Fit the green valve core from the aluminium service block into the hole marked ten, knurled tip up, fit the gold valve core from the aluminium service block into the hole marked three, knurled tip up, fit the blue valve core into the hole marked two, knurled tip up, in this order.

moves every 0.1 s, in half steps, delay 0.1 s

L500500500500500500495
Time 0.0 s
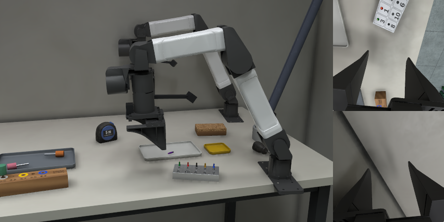C517 R485603653502600500510500400075 L499605505502600500510500400075

L504500502497496501500
L506500505494490504489
L513502510489480508500
L517500515487472514487
L522502515484464519500
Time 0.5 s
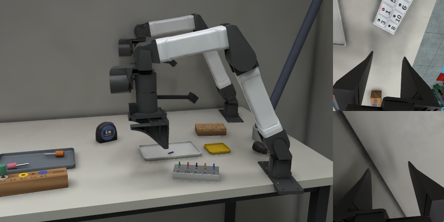C517 R485603653502600500510500400075 L501606506499600495519496402048

L524506516481460522485
L525510516482456525500
L526514519483454527486
L525516516484454530500
L523520513485456531500
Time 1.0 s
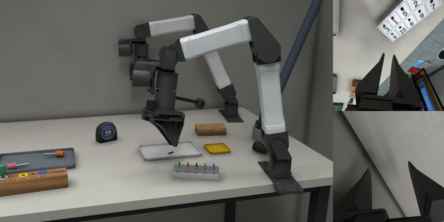C517 R485603653502600500510500400075 L507608511482595476557490419017

L517522510486458529500
L514522509489464528500
L508520506491472524500
L506516501494478522500
L502510501496486514500
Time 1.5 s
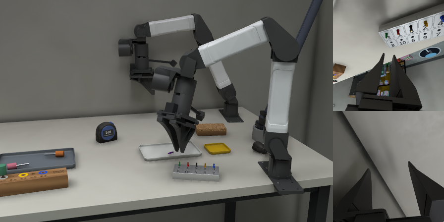C517 R485603653502600500510500400075 L510613513472588461579498439017

hold
hold
hold
L499510506500500504500
L499520511500502509500
L499526511
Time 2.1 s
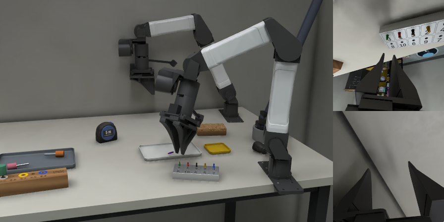C517 R485603653502600500510500400075 L511615514469586459581501441017

L498524510499502506500
L497514507
hold
hold
L500510500
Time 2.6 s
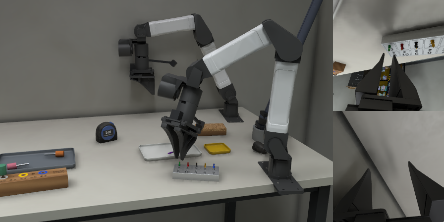C517 R485603653502600500510500400075 L510619515466585460580504440017

L500518500498500499496
L500520500
L500514500
L500508500
hold
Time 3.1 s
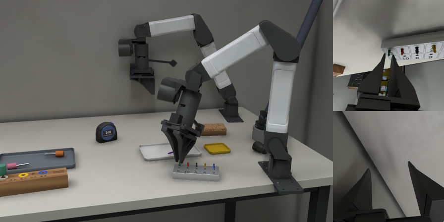C517 R485603653502600500510500400075 L510622516466585460580503440013

hold
hold
L503504499498498499497
L503504499498498499496
hold
L500502500500500500497
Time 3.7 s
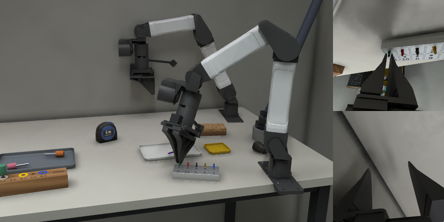C517 R485603653502600500510500400075 L510622516466585459580503441008

hold
hold
L502504501
hold
L502504501500500500496
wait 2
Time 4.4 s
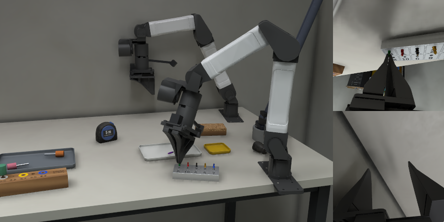C517 R485603653502600500510500400075 L510622516466585459580503441003

L502498501500500500508
L501492498
L500484500
L499478502
L498476499499500502500
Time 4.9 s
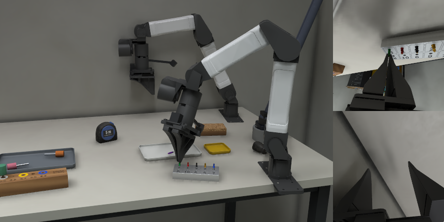C517 R485603653502600500510500400075 L510620515467585459580503441003

L497476501
hold
hold
hold
L503490493
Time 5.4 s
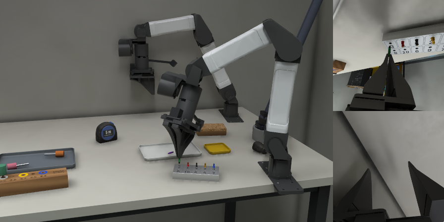C517 R485603653502600500510500400075 L510618515466585459580503441003

L510484483
L516488475
L523500469
L525506470501498498500
L520506476
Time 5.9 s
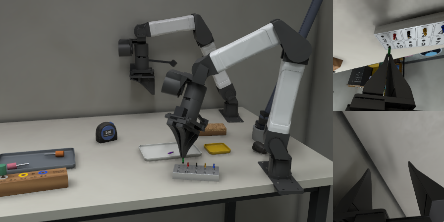C517 R485603653502600500510500400075 L514616509466584458581503441003

L511510485
L506516492
L504514497
L501506498501500498500
L500502500
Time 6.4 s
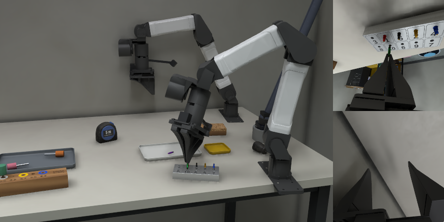C517 R485603653502600500510500400075 L516618507467585459581503441003

hold
hold
L499502497500502500500
hold
L499510497
L501518498
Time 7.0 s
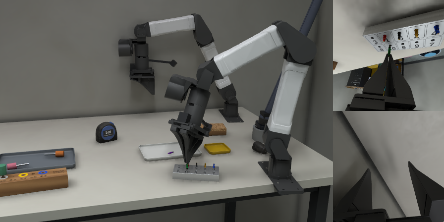C517 R485603653502600500510500400075 L515619507466585459580503440003

L503516499
hold
L500506500
hold
hold
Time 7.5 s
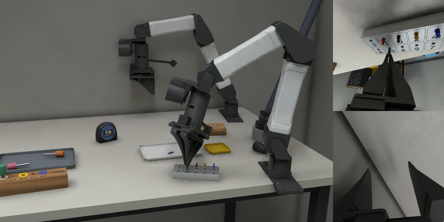C517 R485603653502600500510500400075 L516621507466585459580503440003

L502510501
L502516501
L501516498
L500512500
hold
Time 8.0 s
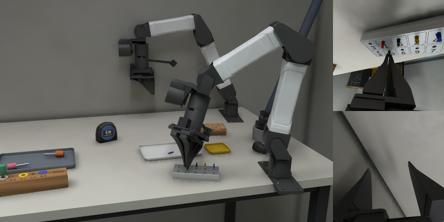C517 R485603653502600500510500400075 L516622507466585459580503440003

hold
L500500500500500500500
hold
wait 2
L500502500500500500513
hold
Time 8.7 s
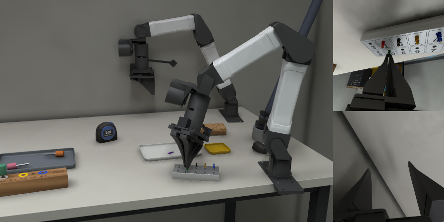C517 R485603653502600500510500400075 L515622507466584459580503440016

hold
L502496501
L502490501
L500484500
L497478501
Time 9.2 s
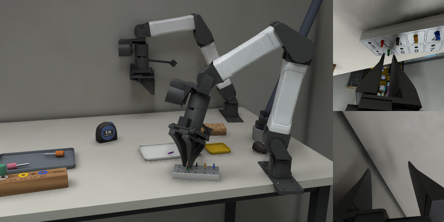C517 R485603653502600500510500400075 L516621507467585459580502440016

L506478505
L518482513
L538488518
L551496522
L557504520501498498500
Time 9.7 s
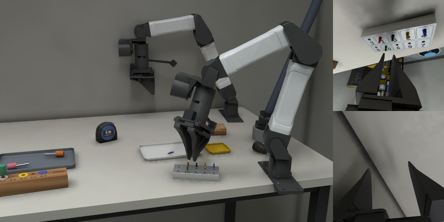C517 R485603653502600500510500400075 L522617510466584459580503440016

L551506519
L533506514
L514508507
L504508502499500502500
hold
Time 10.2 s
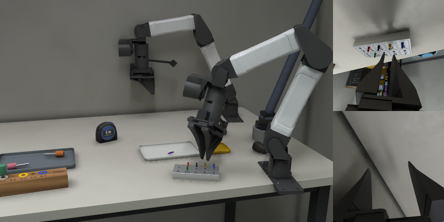C517 R485603653502600500510500400075 L529619513467585459581503441016

hold
hold
L500508500500502500500
L502516501501502498496
L502518501
L501516503
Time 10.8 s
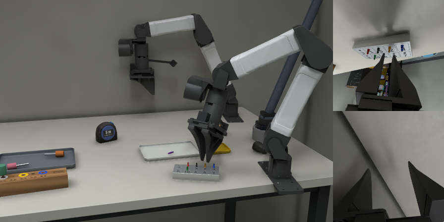C517 R485603653502600500510500400075 L529621514467585459580503440012

hold
hold
hold
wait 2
L500502500500500500497
hold
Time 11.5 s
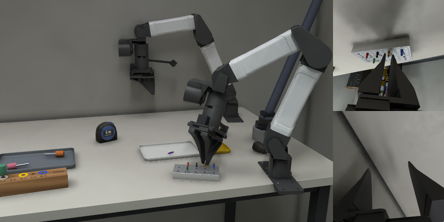C517 R485603653502600500510500400075 L529622514467585460580503440010

hold
L500502500500500500497
hold
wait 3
L501498498
L501492498
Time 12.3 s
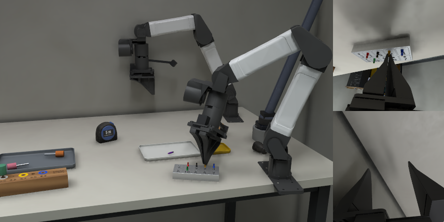C517 R485603653502600500510500400075 L529622514467585460580503440003

L500484500
L500478500
L498476499
L500478500
hold
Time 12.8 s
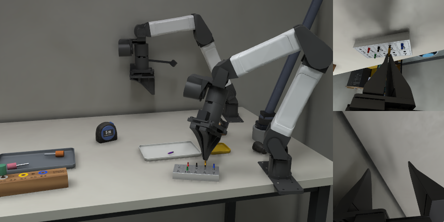C517 R485603653502600500510500400075 L529618514467585460580503440003

hold
L498496499
hold
L497494501
L489486499
L478476499
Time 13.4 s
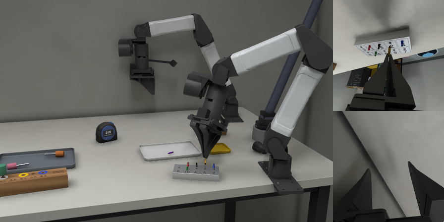C517 R485603653502600500510500400075 L529617514467585460580503440003

L459480503
L446490506
L440498505500500500500
L440500505
L445502505
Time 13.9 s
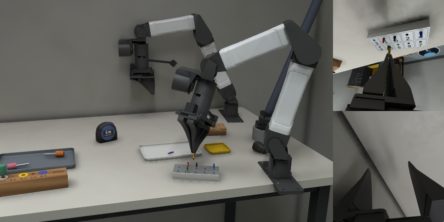C517 R485603653502600500510500400075 L518614514466585459580503440003

L455510505
L476520504
L491528500
L498520499
hold
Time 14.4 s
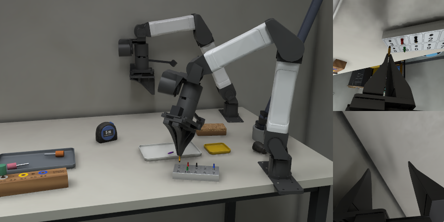C517 R485603653502600500510500400075 L510617515466585459580504440003

L500504500501500498500
hold
L502504501
L502504505
L504506506501500498500
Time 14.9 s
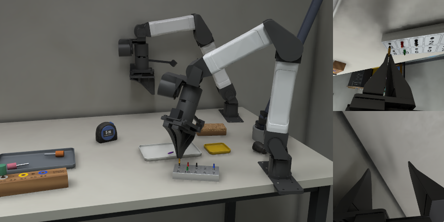C517 R485603653502600500510500400075 L510618515466585460580504440003

L502512505
L503518504
L502516501
L502510501
hold
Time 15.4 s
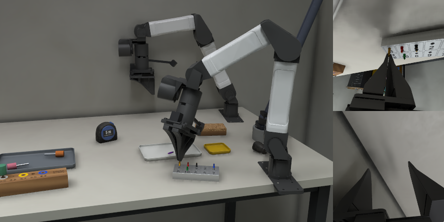C517 R485603653502600500510500400075 L510621516466585460580503440003

hold
L502510501
L502516501
L502516501
L501512503
L502512501
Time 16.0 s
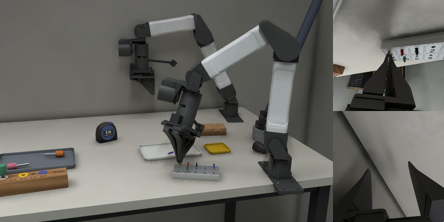C517 R485603653502600500510500400075 L510622516466585460580503440003

hold
hold
L500500500500500500500
hold
hold
hold
L500502500500500500513
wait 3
L500496500
L499484502
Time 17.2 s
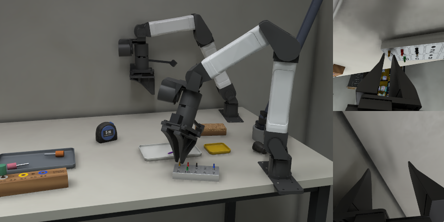C517 R485603653502600500510500400075 L510622516467585460580503440016

L504474502
L515474501
L535482497
L556492493
L573498490
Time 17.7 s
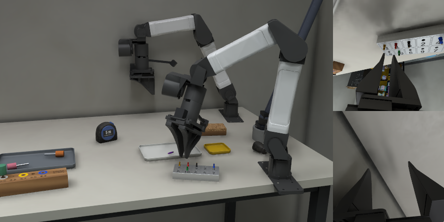C517 R485603653502600500510500400075 L517617515466585460580503440016

L581502492
L577502492
L568504492
L552506493
L529510496
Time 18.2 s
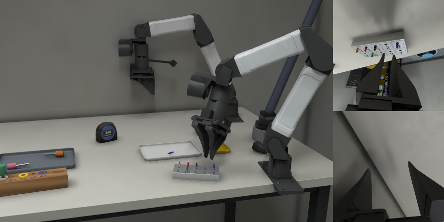C517 R485603653502600500510500400075 L534618514467585460580503440016

L510510498499500502500
hold
hold
hold
L499508497500500500500
L500514496501500498497
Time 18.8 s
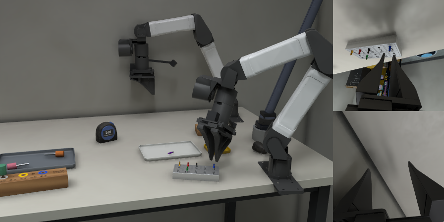C517 R485603653502600500510500400075 L535619513466585460580503440016

L501516498
L501514498
hold
hold
hold
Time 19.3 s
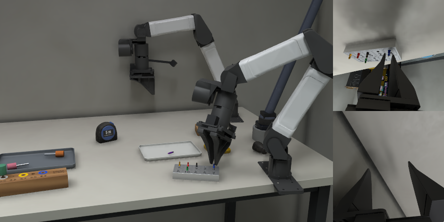C517 R485603653502600500510500400075 L535622513467585460580503440013

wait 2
L500504500500500500497
hold
L501502498498500499497
hold
L501502498500500500497
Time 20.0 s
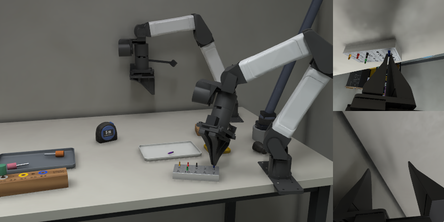C517 R485603653502600500510500400075 L535622513466585460580503440004

hold
L502500501
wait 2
L501498498499500497509
L501494498
L500486500500500500500
